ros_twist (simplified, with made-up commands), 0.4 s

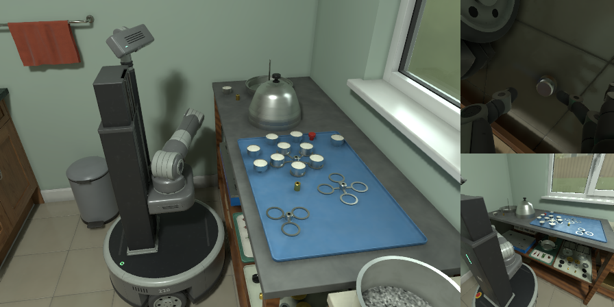R 122 421 92, 17 -32 -93, -32 88 -36, 71, tips 0 -48 176, 30 123 159, 0 46 178, -30 124 157. Base. Camera 178 -1257 1508, 11 84 -54, 99 -14 -2

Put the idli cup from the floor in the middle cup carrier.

twist: {linear: {x: 0.010, y: 0.005, z: -0.007}, angular: {x: 0.17, y: -0.54, z: -0.65}}
gripper: {position: 0.071}
thumb: {thumb_x: 0.000, thumb_y: 0.000, thumb_z: 0.000}
index: {index_x: 0.000, index_y: 0.000, index_z: 0.000}
middle: {middle_x: 0.000, middle_y: 0.000, middle_z: 0.000}
ring: {ring_x: 0.000, ring_y: 0.000, ring_z: 0.000}
cmd_vel: {linear: {x: 0.000, y: 0.000}, angular: {z: 0.000}}
